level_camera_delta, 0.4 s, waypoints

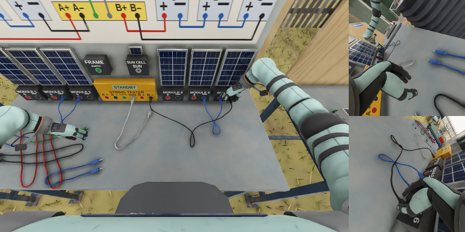R 285 545 476, 21 97 12, -98 21 0, 22, tips 14 23 104, 18 57 105, 3 57 105. L -399 542 268, -1 99 14, -99 0 -10, 26, tips 13 -20 105, 18 -58 105, 4 -59 105. Base. Head 0 54. Camera 632, 0 82 57, 100 0 0

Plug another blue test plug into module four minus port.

R507470451501508504505t499496500i500502500m500502500 L518507471500550498500t500499500i500500500m500500500 B500500500
